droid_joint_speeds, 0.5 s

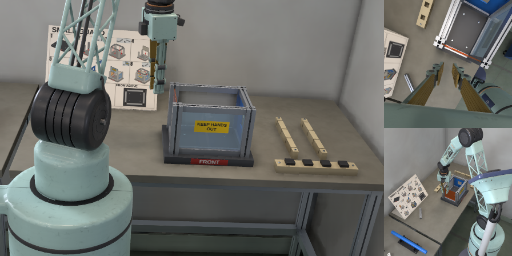R joints 21 22 126 -4 32 56, 557 -216 213, -1 -3 -100, -96 -27 2, 30. Torso joints 161. Base. Camera -1125 -116 888, 89 -12 -44, -9 -99 9

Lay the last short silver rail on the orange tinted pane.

[-0.36, 0.18, -0.08, 0.03, -0.11, 0.04, 0.83, 0.000, 0.000, 0.000, 0.000]
